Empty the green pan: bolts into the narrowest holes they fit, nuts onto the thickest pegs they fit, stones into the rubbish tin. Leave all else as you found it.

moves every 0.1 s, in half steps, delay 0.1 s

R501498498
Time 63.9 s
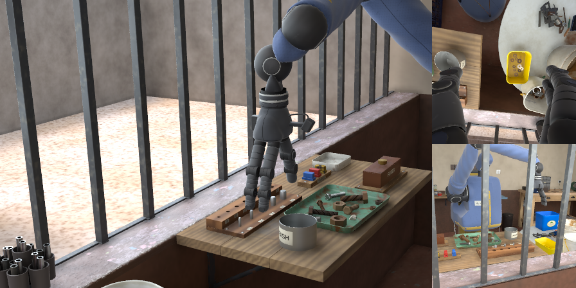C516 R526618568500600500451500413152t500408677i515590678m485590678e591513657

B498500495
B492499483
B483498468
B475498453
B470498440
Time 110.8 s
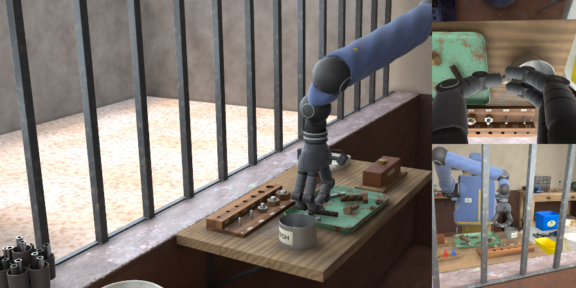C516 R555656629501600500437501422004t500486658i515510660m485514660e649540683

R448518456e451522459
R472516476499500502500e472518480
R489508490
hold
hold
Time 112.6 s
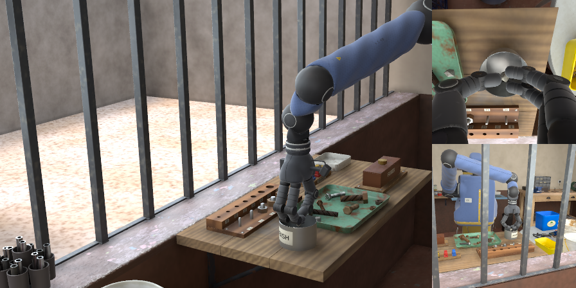C516 R545659621500600500437500422007t500484658i515512660m485515660e637544673

Ri500508500
hold
hold
hold
hold
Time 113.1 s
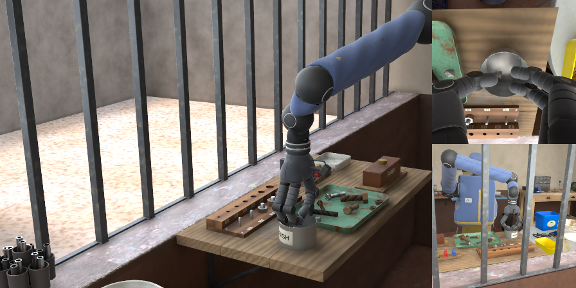C516 R545659621500600500437500422020t500478658i515521660m485521660e637544673

hold
R508490510500482500500
R515482525500460500500m500499500
R524480542500436500500
R529484556500420500500e543460516
R532488563500410500500e549456514
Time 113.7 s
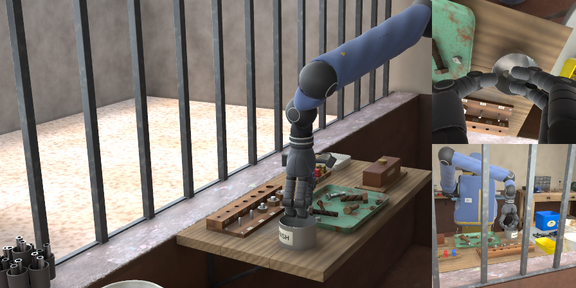C516 R548657626500600500459500409020t500478658i515521660m485521660e642540675

R533492562500408500500e547460513
R533500562500406500500e544468514
R533506562500406500500e541470512
R531520561500408500500e533478511
R529532556500414500500e525488512
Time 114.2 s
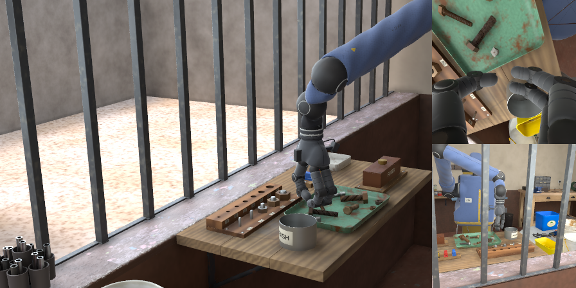C516 R557657644500600500548500412020t500478658i515521660m485520660e654529678

R522546539500440500500
R511548518500468500500
R505530504502488501500
R501510498502496501500
hold
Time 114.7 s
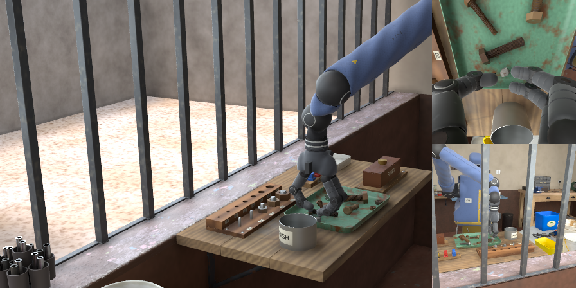C516 R561667652500600500577500437020t500478658i515521660m485520660e657530681

hold
hold
hold
R498498499
R497498497
hold
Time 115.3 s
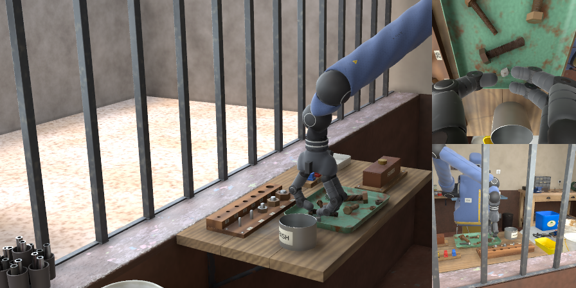C516 R561667652500600500577500437020t500478658i515521660m485520660e657530681

R499498497
hold
hold
R500512500
R499524502
R500528500
